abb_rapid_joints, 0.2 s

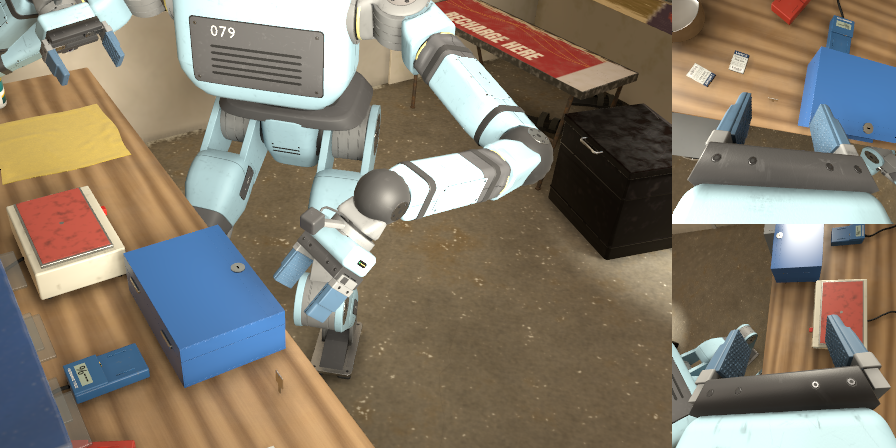R joints 55 50 -28 136 -95 79 17, 449 -190 1112, 40 67 -63, 84 -55 -4, 94. L joints 67 44 -55 83 -100 59 -12, 779 291 984, 54 -50 -68, -67 -74 1, 73. Torso joints 198. Camera 1564 522 1703, -79 -19 -59, -25 97 3
T_ROB_R: MoveAbsJ [55.0,50.5,-28.0,135.7,-95.3,78.8,16.8], vmax, fine, tool0;
T_ROB_R: g_MoveTo 94.0;
T_ROB_L: MoveAbsJ [67.2,43.7,-55.4,82.8,-99.8,58.9,-11.5], vmax, fine, tool0;
T_ROB_L: g_MoveTo 73.0;
Set_torso [197.7];

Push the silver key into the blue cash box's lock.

T_ROB_L: MoveAbsJ [65.9,39.5,-56.2,76.1,-98.9,56.8,-18.4], vmax, fine, tool0;
T_ROB_L: g_MoveTo 66.0;
